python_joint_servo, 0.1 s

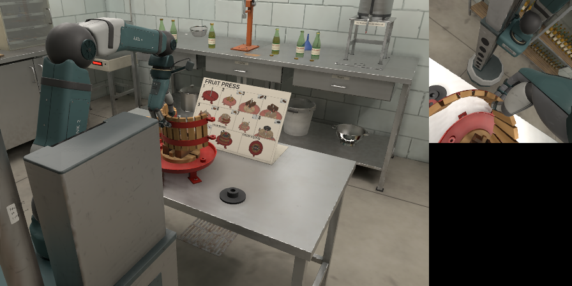R joints 85 12 92 89 -167, 79 -437 279, -10 -40 -91, 9 91 -41, 9, tips 15 35 124, 21 58 125, 4 59 125. Torso joints 518. Base. Camera -560 401 716, 44 -78 -44, -87 -49 1
arm.servo_j([1.479, 0.213, 1.607, 1.551, -2.922])
arm.gripper.move(0.009)
arm.move_thumb(0.015, 0.035, 0.124)
arm.move_index(0.021, 0.058, 0.125)
arm.move_middle(0.004, 0.059, 0.125)
torso.move(0.518)
base.move(0.000, 0.000, 0.000)

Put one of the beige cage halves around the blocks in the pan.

arm.servo_j([1.482, 0.208, 1.609, 1.549, -2.925])
arm.gripper.move(0.000)
arm.move_thumb(0.016, 0.048, 0.119)
arm.move_index(0.021, 0.049, 0.122)
arm.move_middle(0.004, 0.054, 0.123)
base.move(0.024, 0.000, -0.014)
